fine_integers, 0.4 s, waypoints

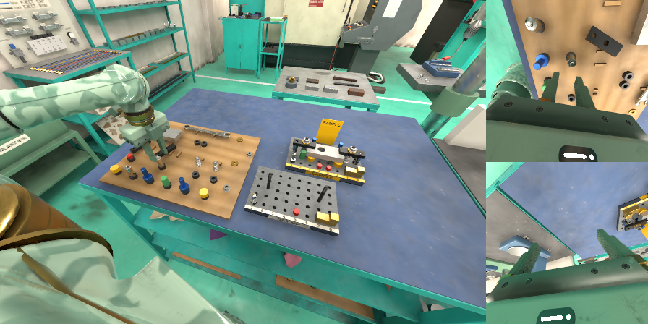R 533 -305 1059, 48 1 -87, 0 100 1, 110. L 355 483 952, 0 0 -100, 100 0 0, 31. Base. Camera 155 44 1324, 59 38 -71, 54 -84 0
53250,-30463,105912,32,26355,85,11000,35489,48336,95224,22140,22232,-11,3052,0,0,0

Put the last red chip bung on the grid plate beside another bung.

53268,-30461,105905,35,26359,71,11000,32796,61751,93707,22166,22278,53,3052,-13,-3,1
